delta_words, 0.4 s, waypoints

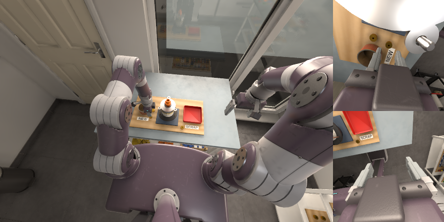R 339 518 284, 0 100 0, 99 0 -12, 94. L -121 786 437, 0 100 2, -2 2 -100, 40. Base. Head 7 60. Camera 882, 0 87 49, 100 0 0

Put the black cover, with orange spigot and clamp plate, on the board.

R tipaway 0 L right 34 up 114 away 2 ccw 22 open 1 B500500500
